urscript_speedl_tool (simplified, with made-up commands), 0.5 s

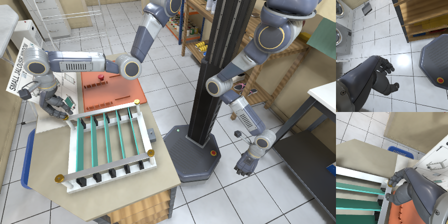R -417 547 447, 46 89 -2, -89 46 2, 26, tips 15 26 125, 23 66 125, 6 67 125, -10 40 66, -21 39 59. L 392 841 364, 26 91 33, 56 -42 71, 38, tips 15 -20 124, 21 -73 125, 4 -74 125, -12 -74 122, -28 -76 110. Base. Camera 1547, 1 77 64, 100 -1 0

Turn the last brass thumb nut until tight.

right: speedl(in_tool([0.026, 0.013, -0.007, -0.01, 0.97, 1.80]), a=5)
right: rq_move(158)
right: set_thumb([0.000, 0.000, 0.000])
right: set_index([0.000, 0.003, -0.002])
right: set_middle([0.000, 0.000, 0.000])
right: set_ring([0.000, 0.000, 0.000])
right: set_little([0.000, 0.000, 0.000])
left: speedl(in_tool([0.000, 0.000, 0.000, 0.00, 0.00, 0.00]), a=5)
left: rq_move(153)
left: set_thumb([0.000, 0.000, 0.000])
left: set_index([0.000, 0.000, 0.000])
left: set_middle([0.000, 0.000, 0.000])
left: set_ring([0.000, 0.000, 0.000])
left: set_little([0.000, 0.000, 0.000])
set_base([0.000, 0.000, 0.000])
